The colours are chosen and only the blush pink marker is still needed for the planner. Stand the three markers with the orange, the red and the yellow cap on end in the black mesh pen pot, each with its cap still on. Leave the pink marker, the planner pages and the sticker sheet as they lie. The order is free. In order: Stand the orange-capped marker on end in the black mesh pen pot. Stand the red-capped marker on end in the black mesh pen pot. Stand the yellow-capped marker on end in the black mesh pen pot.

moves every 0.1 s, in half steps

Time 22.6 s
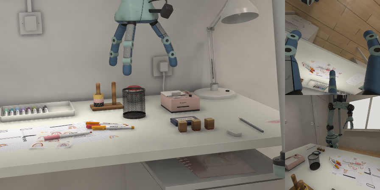C512 R497539509500600500404500474142t500418647i571541647m429541647e580454510

hold
R500504500
R500514500e500514502
R500528500e500530504
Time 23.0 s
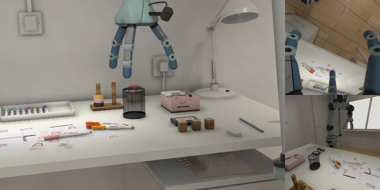C512 R497542509500600500404500474142t500418647i571541647m429541647e580455510

R500540500e499540506
R500548502e497542508
R500550502e497542508
R500546500e499544508
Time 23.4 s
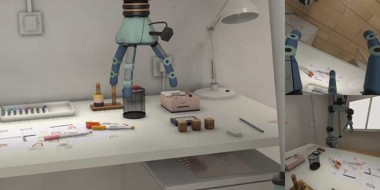C512 R497552509500600500404500474142t500418647i571541647m429541647e580464512

R500542500e501546510
R500542502e501546510
R500540500e499544510
R500540500e501544510
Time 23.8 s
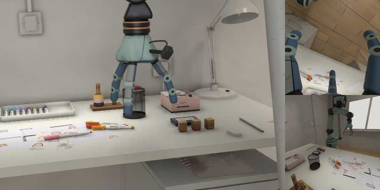C512 R496562509500600500404500474142t500418647i571541647m429541647e580474514

R500540500e501544512
R500540500e501544512
R500538500e501542512
R500538498e499542510
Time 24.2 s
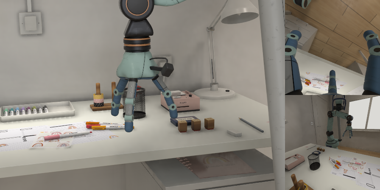C512 R497570510500600500404500474142t500418647i571541647m429541647e580484516

R500532498e501538508
R500522498e501532506
hold
hold
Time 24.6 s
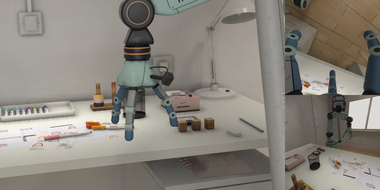C512 R497574509500600500404500474142t500418647i571541647m429541647e580491518

hold
hold
R500502500
R498502504500502500500t500505500i495497500m505497500
R490504525498512502500t500512500i490494500m510494500
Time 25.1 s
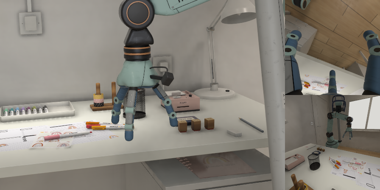C512 R496574509500600500403500474142t500420647i569540647m431540647e580491518

R481506550496522504500t500511500i490494500m510494500
R475506568494530503500t500509499i491495499m509495499
R473506574493532505500t500506500i491495500m509495500
R471506575495534508500t500505500i490495500m510495500
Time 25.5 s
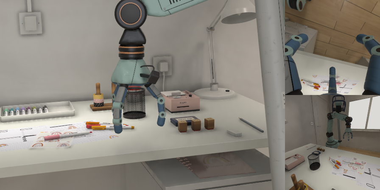C512 R491575523497600496400497495115t500433647i556532647m444532647e577493522

R471506575495534508500t500506500i490494500m510494500
R470508577495534508500t500507500i490494500m510494500
R472508582495536510500t500508500i490494500m510494500
R470506583495536510500t500508500i490494500m510494500
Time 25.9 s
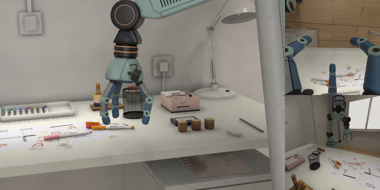C512 R484577540490599493403492522090t500442647i544525647m456525647e574496527

R470504583495534510500t500508500i490494500m510494500
R470508585495534512500t500509500i490494500m510494500
R470508585495534512500t500509500i489494500m511494500
R469506587497534512500t500511500i489494500m511494500
